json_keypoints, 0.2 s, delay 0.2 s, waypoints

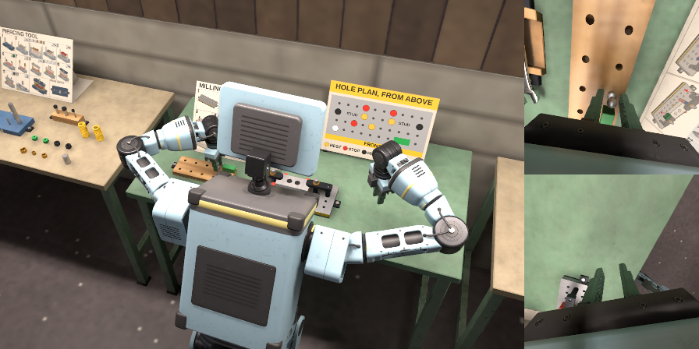R 381 -342 166, 0 0 -100, -84 -55 0, 28. L 465 312 38, 0 0 -100, 100 0 0, 28. Base. Camera -774 -371 1468, 64 25 -73, 33 -94 -4
{"right": {"points": [381.3, -341.0, 285.8, 401.4, -328.4, 165.8, 361.5, -354.6, 165.8]}, "left": {"points": [465.2, 312.2, 157.9, 489.4, 311.9, 37.9, 441.3, 311.9, 37.9]}, "base": [0.0, 0.0, 0.000]}

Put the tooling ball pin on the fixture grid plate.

{"right": {"points": [381.2, -341.8, 285.9, 401.6, -328.5, 166.0, 361.6, -354.7, 165.9]}, "left": {"points": [465.0, 312.1, 157.8, 475.2, 311.9, 37.9, 455.1, 311.9, 37.8]}, "base": [0.4, 0.3, 0.000]}
